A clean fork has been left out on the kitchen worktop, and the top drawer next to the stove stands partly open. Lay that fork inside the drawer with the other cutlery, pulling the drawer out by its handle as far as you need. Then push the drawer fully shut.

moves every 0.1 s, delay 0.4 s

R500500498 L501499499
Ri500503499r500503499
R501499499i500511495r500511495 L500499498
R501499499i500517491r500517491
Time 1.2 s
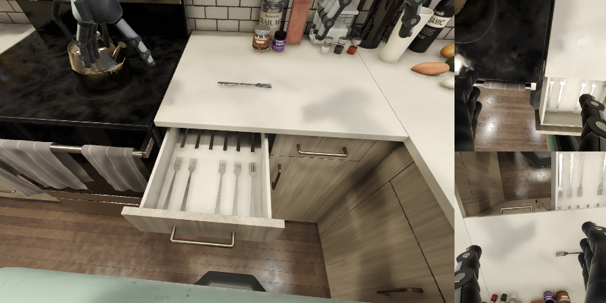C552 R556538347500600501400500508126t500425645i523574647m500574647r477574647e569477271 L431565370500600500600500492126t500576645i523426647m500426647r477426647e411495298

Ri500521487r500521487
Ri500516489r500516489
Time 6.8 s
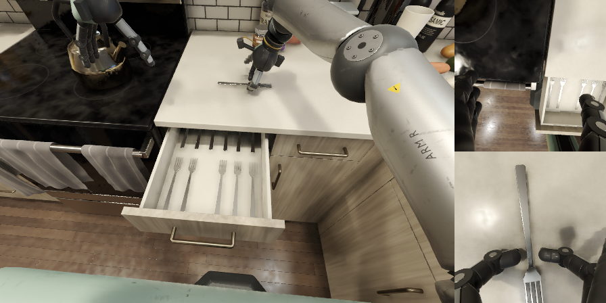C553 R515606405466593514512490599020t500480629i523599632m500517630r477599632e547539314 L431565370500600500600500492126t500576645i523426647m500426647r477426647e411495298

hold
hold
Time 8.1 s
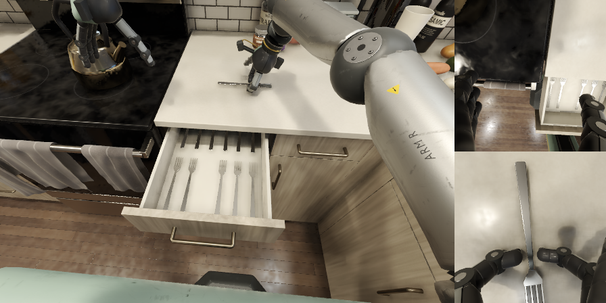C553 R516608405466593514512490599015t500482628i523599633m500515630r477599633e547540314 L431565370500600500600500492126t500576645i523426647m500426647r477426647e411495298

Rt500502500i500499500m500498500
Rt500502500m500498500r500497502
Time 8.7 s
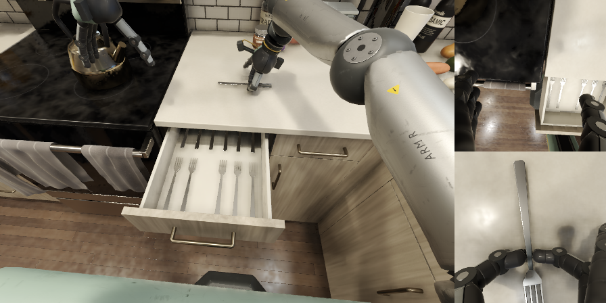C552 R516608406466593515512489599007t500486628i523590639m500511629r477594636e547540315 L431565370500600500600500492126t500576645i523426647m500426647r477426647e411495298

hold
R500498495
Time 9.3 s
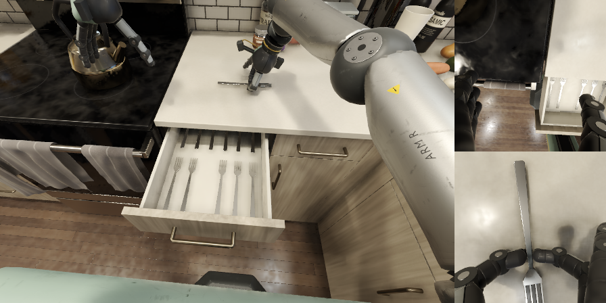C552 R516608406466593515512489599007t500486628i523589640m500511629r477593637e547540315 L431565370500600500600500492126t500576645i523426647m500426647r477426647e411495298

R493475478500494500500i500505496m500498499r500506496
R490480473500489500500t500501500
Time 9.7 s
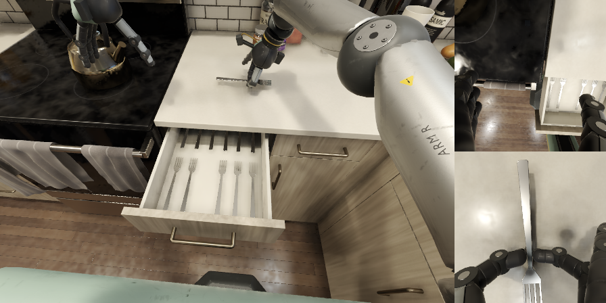C553 R514602403465593514511490599006t500486628i523589640m500511629r477589640e549535314 L431565370500600500600500492126t500576645i523426647m500426647r477426647e411495297

R486497468501482499500t500502499
R487499469501482499500i500505496
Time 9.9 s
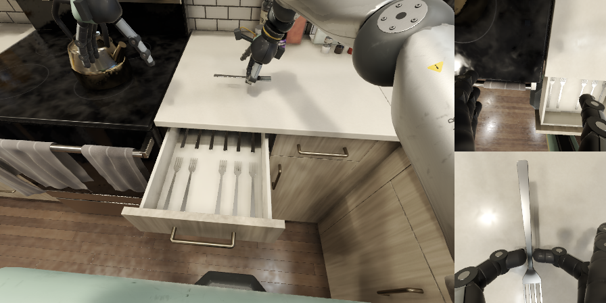C553 R513596399465593513507489599006t500486628i523590639m500511630r477590640e552530313 L431565370500600500600500492126t500576645i523426647m500426647r477426647e411495298

R487500469501482499500
R486500470501481500500
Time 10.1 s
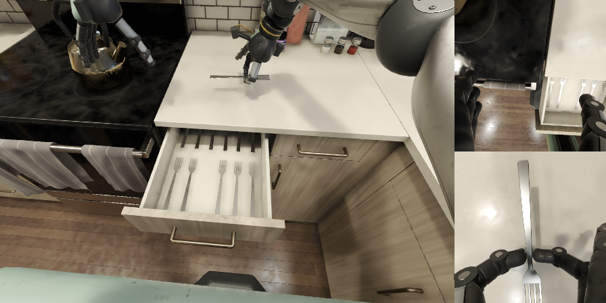C552 R510593394465593510496488599006t500486629i523590639m500510630r477594637e557526312 L431565370500600500600500492126t500576645i523426647m500426647r477426647e411495298

R486499471501481500500i500505496e500491497
R487498471501482499500
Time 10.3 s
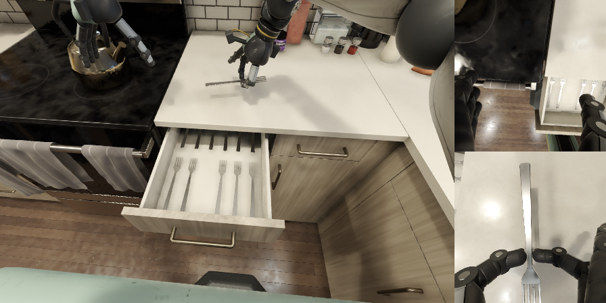C552 R506593387464593506482487598006t500486629i523591639m500510630r477595636e561524311 L431565370500600500600500492126t500576645i523426647m500426647r477426647e411495298

R488499471501482499500
R487499471501482499500
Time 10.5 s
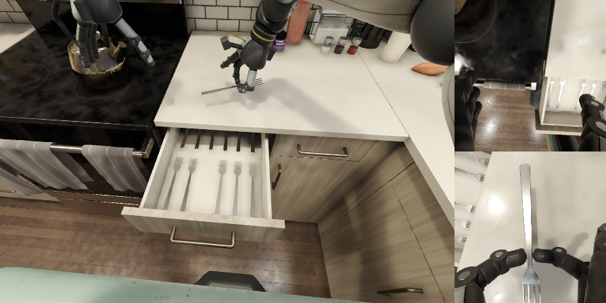C552 R503593380465594502469486594006t500486629i523591639m500510630r477595635e564522310 L431565370500600500600500492126t500576645i523426647m500426647r477426647e411495298

R487499472501482499500
R487499472501481499500
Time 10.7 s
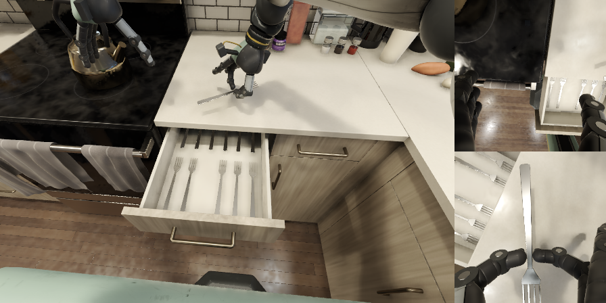C553 R500593374465594498456485588006t500486629i523591639m500510630r477595635e565520309 L431565370500600500600500492126t500576645i523426647m500426647r477426647e411495298

R487499472501482499500
R486499471501482499500
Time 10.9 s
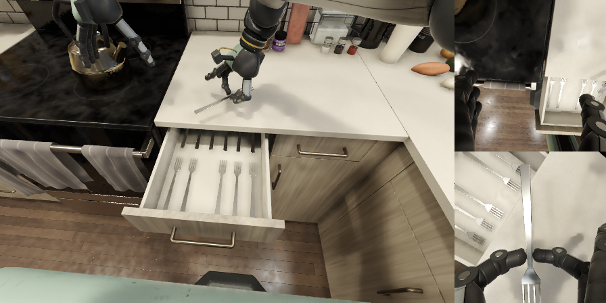C552 R497593368467594494444485581006t500486629i523591639m500511630r477595635e565518308 L431565370500600500600500492126t500576645i523426647m500426647r477426647e411495298

R486499470501482499500
R486499470501482499500e488490495
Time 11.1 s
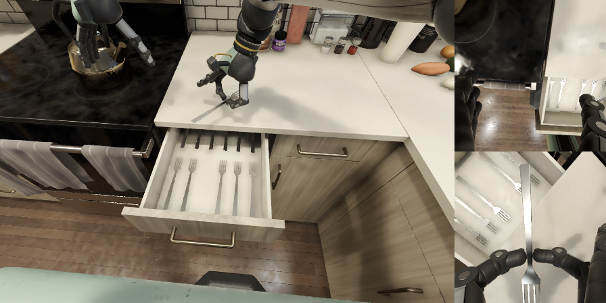C552 R494593362469595491433485573006t500486629i523591639m500511630r477595635e565517308 L431565370500600500600500492126t500576645i523426647m500426647r477426647e411495298

R486499470501481499500
R486500470501481499500
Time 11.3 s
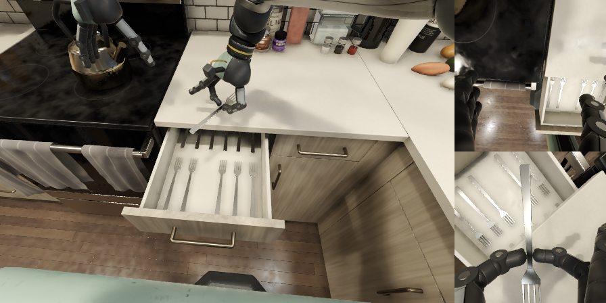C552 R491593356471595488423485562006t500486629i523591639m500511630r477595635e564515307 L431565370500600500600500492126t500576645i523426647m500426647r477426647e411495298

R486502470501482499500
R487512471501483499500
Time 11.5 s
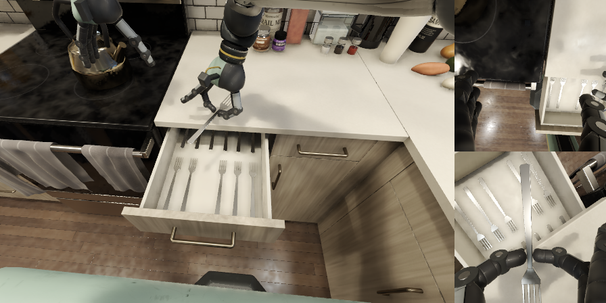C552 R488593350474595485415485551006t500486629i523591639m500510630r477595635e562513307 L431565370500600500600500492126t500576645i523426647m500426647r477426647e411495298

R489528475501486500500
R492542482501491500500
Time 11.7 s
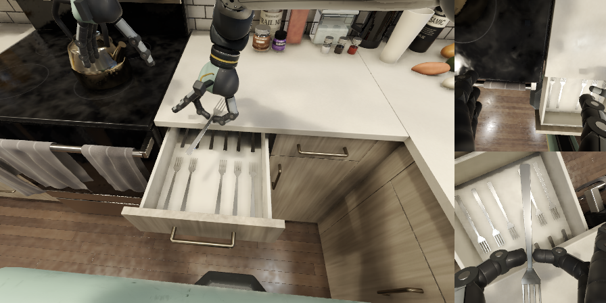C552 R485593343477596482409485538006t500486629i523591639m500511630r477595635e559510305 L431565370500600500600500492126t500576645i523426647m500426647r477426647e411495298

R497550491500496500500e493525512
R500551498
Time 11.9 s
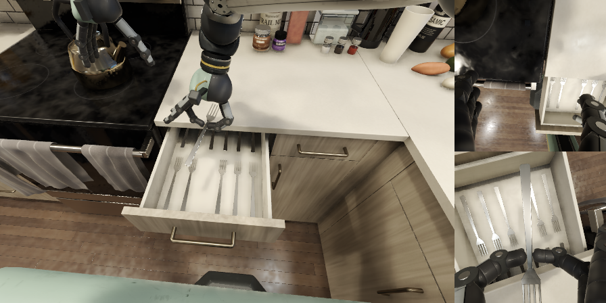C552 R482593337481596480404486525006t500486629i523591639m500511630r477595635e557509305 L431565370500600500600500492126t500576645i523426647m500426647r477426647e411495298

R501550499
R501546498m500497499
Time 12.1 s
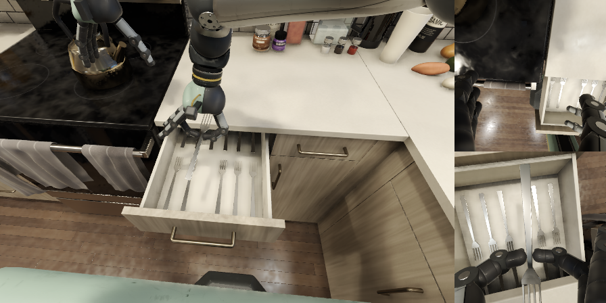C552 R479599332484596479402486514006t500486629i523591639m500511630r477595635e555511306 L431565370500600500600500492126t500576645i523426647m500426647r477426647e412495298

R502539498t500503499i500504497r500499500
R501530499i500503498m500496499r500498501
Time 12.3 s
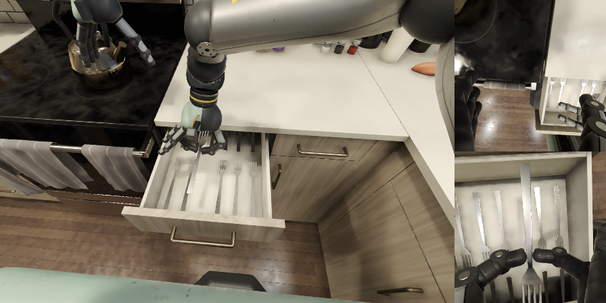C552 R478610330485596479401487511006t500486629i523591639m500511630r477595635e553516308 L431565370500600500600500492126t500576645i523426647m500426647r477426647e412495298

R501520499t500503498i500502499m500495498r500496503
R501512499t500502499m500496499r500494504
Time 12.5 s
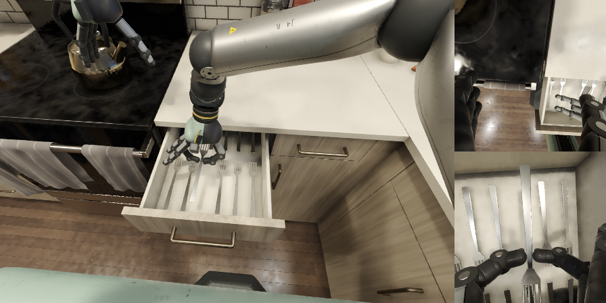C552 R478621330485596478401487511006t500486629i523591639m500511630r477595635e552523311 L431565370500600500600500492126t500576645i523426647m500426647r477426647e412495298

Ri500501499m500497499r500496503
Ri500502498r500499500
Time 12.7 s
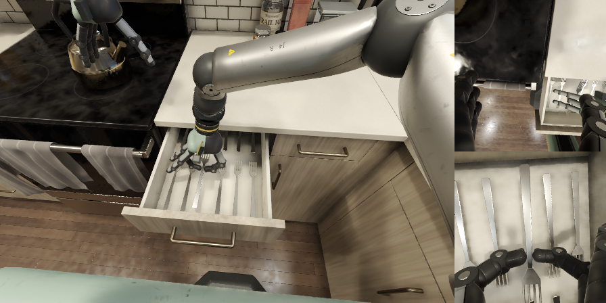C552 R478630330485596478401487511006t500487629i523591638m500511630r477595636e551529312 L431565370500600500600500492126t500576645i523426647m500426647r477426647e411495298

Rm500497498
Ri500499500
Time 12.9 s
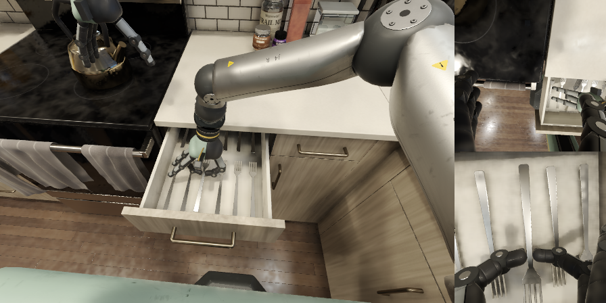C552 R478635330484596478402487511006t500487629i523593637m500511630r477593637e551532313 L431565370500600500600500492126t500576645i523426647m500426647r477426647e411495298

Ri500497502
hold
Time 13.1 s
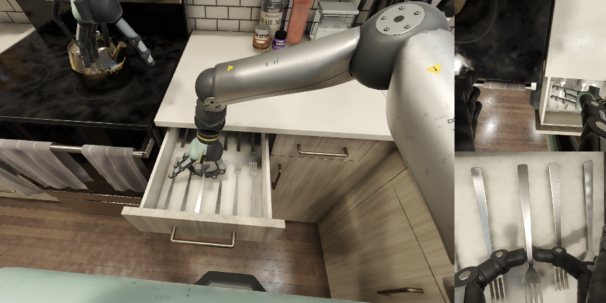C552 R478637330484596478402487511006t500487629i523593637m500511631r477590639e551533314 L431565370500600500600500492126t500576645i523426647m500426647r477426647e411495298

R501498498
hold
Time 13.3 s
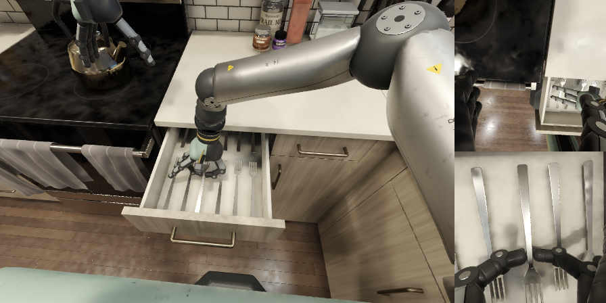C552 R478637330484596478402486511006t500487629i523594636m500511631r477590639e551533314 L431565370500600500600500492126t500576645i523426647m500426647r477426647e411495298

hold
hold
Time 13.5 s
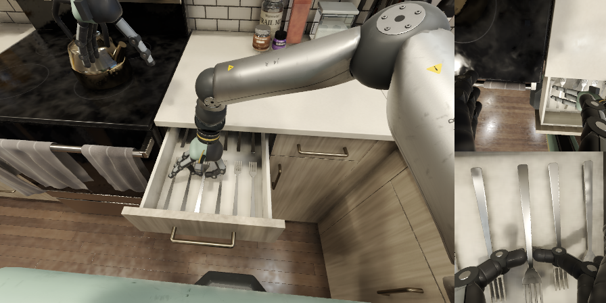C552 R478637330484596478402486511006t500487629i523592637m500511631r477590638e551533314 L431565370500600500600500492126t500576645i523426647m500426647r477426647e411495298

R501500499
R502502500e498500500
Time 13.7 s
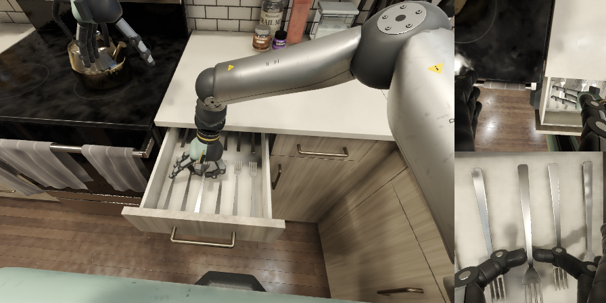C552 R478637330484596479402486511006t500487629i523591638m500511631r477590638e551533314 L431565370500600500600500492126t500576645i523426647m500426647r477426647e412495298

R502504501e496500500
R502505501e496502500
R502505501e498505501
R501504501
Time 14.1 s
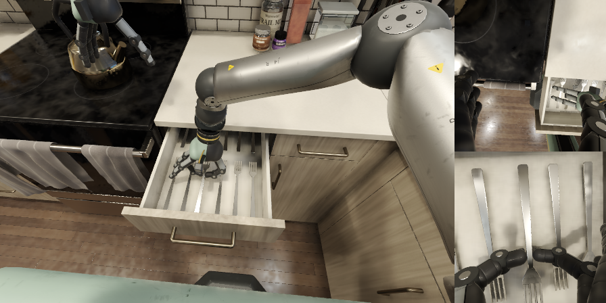C552 R478637330484596479402486511006t500487629i523591638m500511631r477590638e551533314 L431565370500600500600500492126t500576645i523426647m500426647r477426647e412495298

R501504501
R501505499
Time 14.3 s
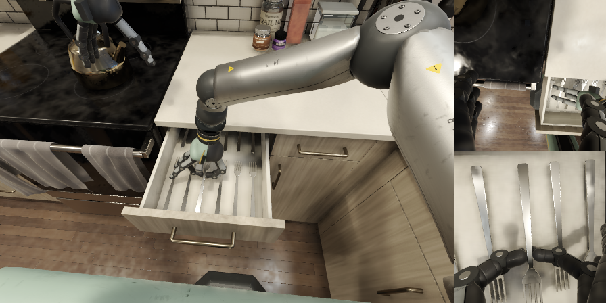C552 R478638330484596478402486511006t500487629i523591638m500511631r477590638e550533314 L431565370500600500600500492126t500576645i523426647m500426647r477426647e411495298

R501505499
R501505499
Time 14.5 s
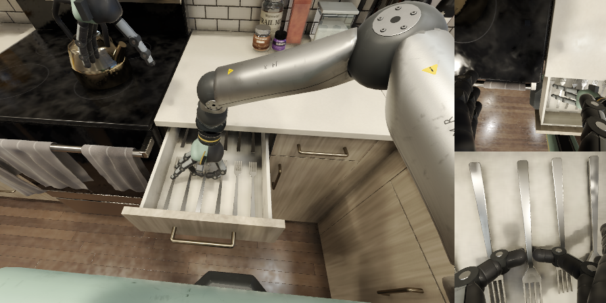C552 R479639330484596478402487511006t500487629i523591638m500510631r477590638e550533314 L431565370500600500600500492126t500576645i523426647m500426647r477426647e412495298

R501505499501500500500
R501498499500500500500
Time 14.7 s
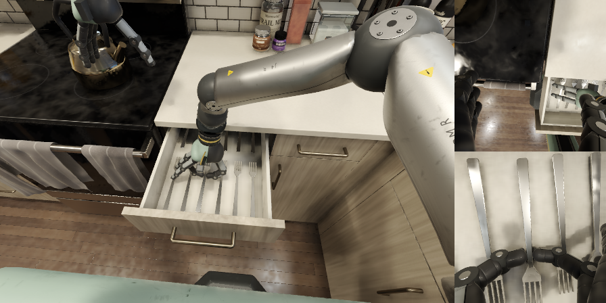C552 R479640331484596478402486511006t500487629i523591638m500510631r477590638e550534314 L431565370500600500600500492126t500576645i523426647m500426647r477426647e411495298

hold
hold
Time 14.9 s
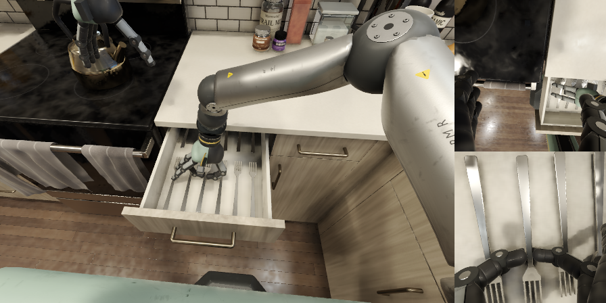C552 R479642331484596478402486511006t500487629i523591638m500510631r477590638e550535314 L431565370500600500600500492126t500576645i523426647m500426647r477426647e411495298

hold
hold
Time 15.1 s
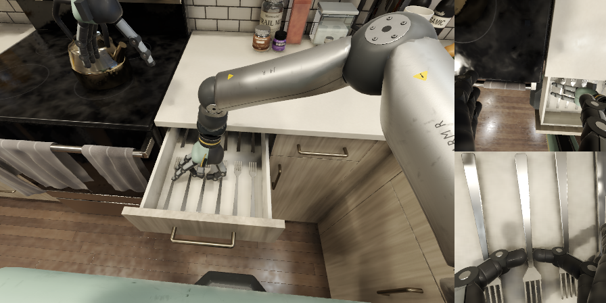C552 R478642331484596479402486511006t500487629i523591638m500511631r477592637e550536314 L431565370500600500600500492126t500576645i523426647m500426647r477426647e411495298

hold
Rt500501500m500497499
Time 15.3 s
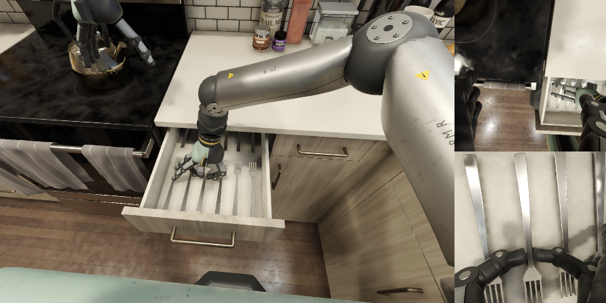C552 R478642331484596478402486511006t500487629i523591638m500511631r477591638e550535314 L431565370500600500600500492126t500576645i523426647m500426647r477426647e411495298

Rm500499500
R501499499501500500500t500499500m500501500
hold
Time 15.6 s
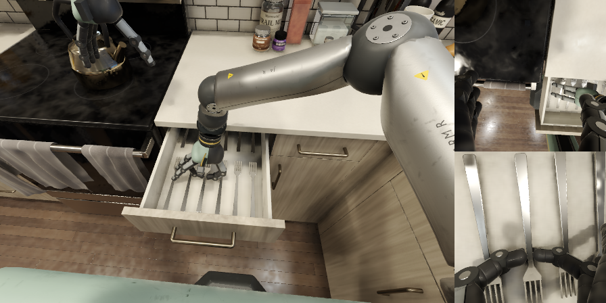C552 R479642331484596478402486511006t500487629i523591638m500511631r477591638e550535314 L431565370500600500600500492126t500576645i523426647m500426647r477426647e411495298

Rt500498500m500502500
Rm500502500
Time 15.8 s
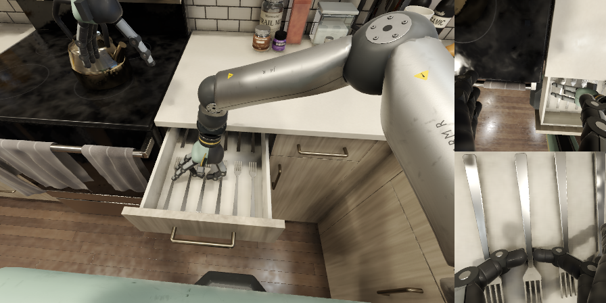C552 R479642331484596478402486511006t500487629i523591638m500510631r477591638e550535314 L431565370500600500600500492126t500576645i523426647m500426647r477426647e411495298

Rt500497500m500504500
Rm500503500
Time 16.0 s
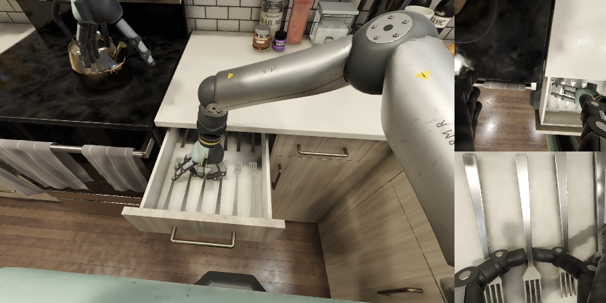C552 R479642331484596479402486511006t500487629i523591638m500511631r477591638e550535314 L431565370500600500600500492126t500576645i523426647m500426647r477426647e411495298

hold
hold
hold
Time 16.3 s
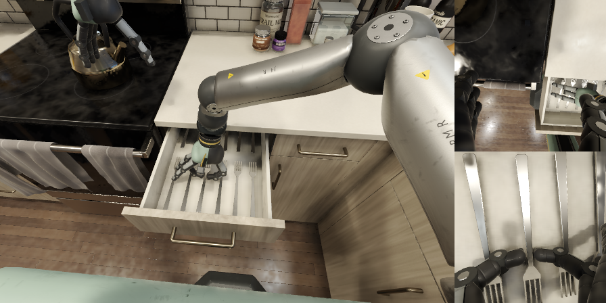C552 R479642331484596479402486511010t500485629i523591638m500513631r477591638e550535314 L431565370500600500600500492126t500576645i523426647m500426647r477426647e411495298

hold
R501490499t500499500
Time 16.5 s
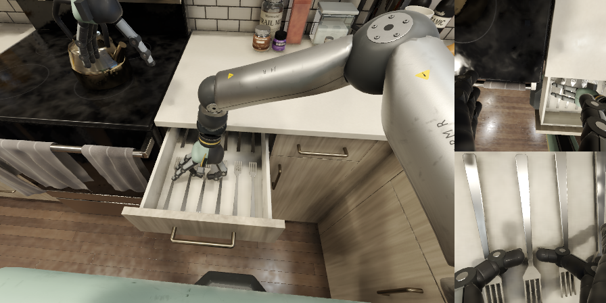C552 R479642331484596479402486511014t500483629i523591638m500515631r477591638e550535314 L431565370500600500600500492126t500576645i523426647m500426647r477426647e411495298

R501479499499499499500
R501464499i500505497m500501500r500505497
R500454498499500499500i500508494r500508494
R501448495498500498500i500508493r500509494e499469490
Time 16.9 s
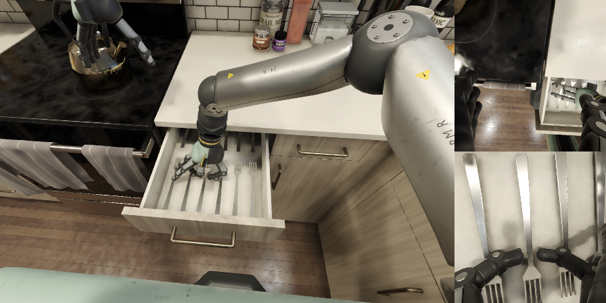C552 R479642331484597479402486511014t500483629i523591638m500515631r477591638e550535314 L431565370500600500600500492126t500576645i523426647m500426647r477426647e411495298

R501448489497499498500i500504496r500507495e498467488
R500457475497499498500i500506495
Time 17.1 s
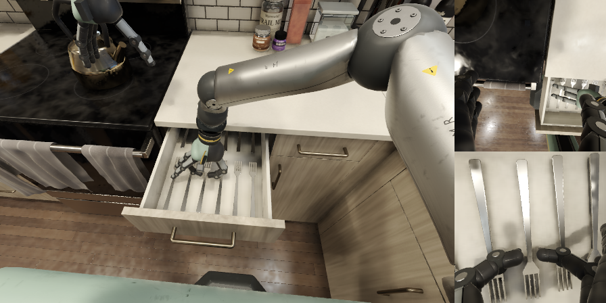C552 R479638331485596479401487510014t500483629i523591638m500515631r477591638e550533313 L431565370500600500600500492126t500576645i523426647m500426647r477426647e411495298

R499469460497499497500r500502498
R500484450497499497500
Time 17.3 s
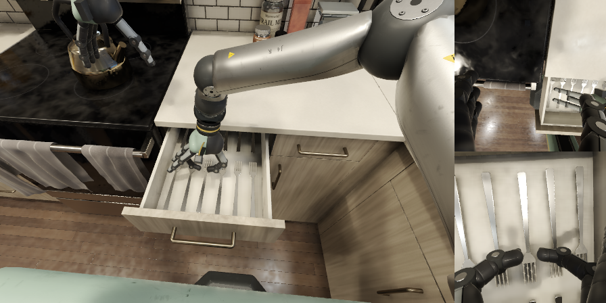C552 R479628331485596478401487510015t500483629i523596635m500516631r477595635e551527312 L431565370500600500600500492126t500576645i523426647m500426647r477426647e411495298

R500494445497499497500i500503497r500502498
R500499444496499497500r500504497e503501501
